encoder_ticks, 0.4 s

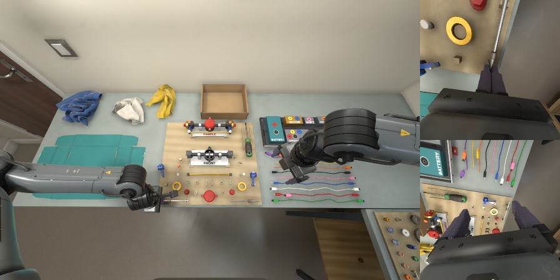R joints 120 54 -125 133 -71 6 55, 354 -262 223, 0 0 -100, -94 -33 0, 94. L joints 80 48 -123 131 -61 -30 -102, 253 218 35, 0 0 -100, -100 0 0, 6. Torso joints 679. Base. Head 0 66. Camera 219 0 768, 41 0 -91, 0 -100 0
3418,2667,624,3567,1235,2118,2677,94,2962,2590,644,3542,1349,1701,882,6,679,0,0,2048,2046,2799

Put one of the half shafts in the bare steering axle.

3418,2666,624,3566,1235,2118,2677,94,2988,2599,655,3567,1321,1721,904,0,679,0,0,2048,2046,2799
